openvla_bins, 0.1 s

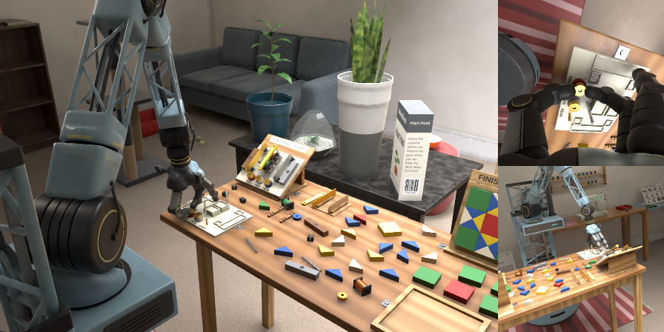R -184 140 1465, 9 85 52, 51 -49 71, 14, tips 0 -21 158, 30 98 175, 0 16 159, -30 95 176. Base. Camera 754, -2 -91 -41

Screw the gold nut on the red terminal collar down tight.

128 128 128 128 128 128 22 128 126 129 128 128 128 128 132 129 128 128 128 128 128 128
